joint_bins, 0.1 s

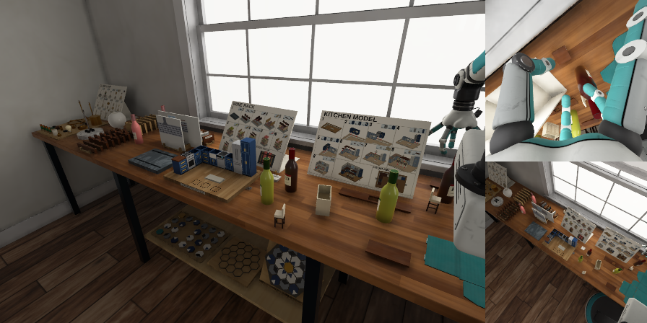R joints -16 69 55 -3 58 -166, 727 180 172, -3 -5 -100, -100 -6 4, 67, tips 0 -41 147, 113 -37 129, 24 33 147, -25 34 147, -111 -36 131. Torso joints 867. Base. Camera -457 277 614, 71 54 -45, 58 -81 -6

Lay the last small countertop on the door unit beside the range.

128 134 124 128 126 128 107 128 128 128 128 128 128 128 128 128 128 128 128 128 128 128 128 128 128 128
